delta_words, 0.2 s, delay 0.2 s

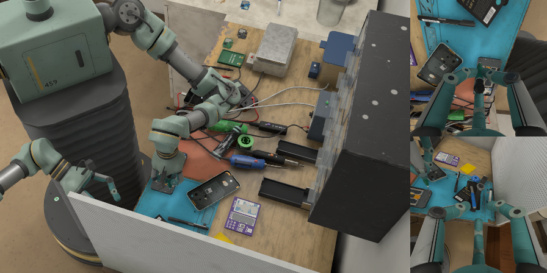R -250 1118 552, 78 50 -38, -51 15 -85, 36, tips 0 -26 146, 23 13 147, -22 12 146. L -89 1162 663, 0 100 0, -94 0 -34, 7, tips 0 14 146, 10 -5 147, -8 -3 146. Base. Camera 1259, 1 82 58, 100 -1 0

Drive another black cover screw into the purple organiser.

R right 0 open 1t500501500i499500499m500500500 L down 4 tipaway 0 open 11t500472482i479518483m519518483 B500500500
